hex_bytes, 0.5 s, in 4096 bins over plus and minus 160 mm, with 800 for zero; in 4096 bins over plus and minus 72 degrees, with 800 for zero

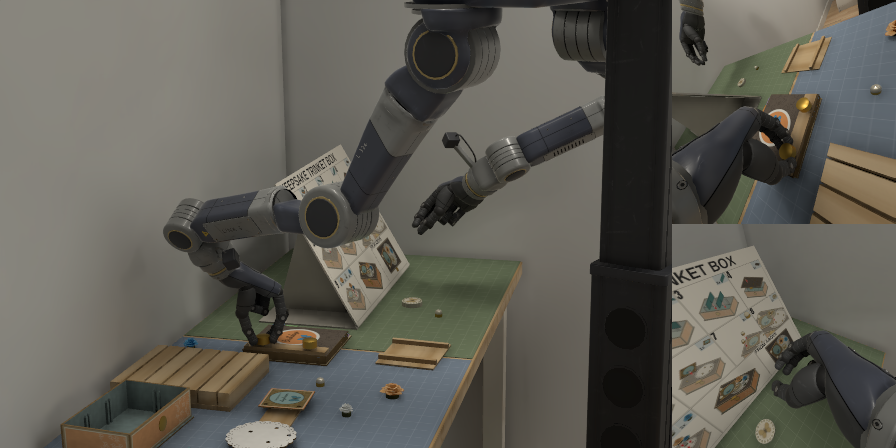R 157 538 2134, -64 76 -4, -6 1 100, 15, tips 16 32 124, 24 62 125, 7 62 125, -10 40 66, -21 39 60. L -140 639 1798, 0 100 0, -88 0 -48, 18, tips 15 -31 124, 24 -63 125, 6 -64 125, -10 -42 56, -22 -41 51. Base. Camera 678, -1 24 97, 100 2 0

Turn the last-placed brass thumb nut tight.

7FD8017FD800800800D768008008008008008008008008008008008008008008008078027FC8027FE836F8E8008008008008008008008008008017FA80D800800800800800800
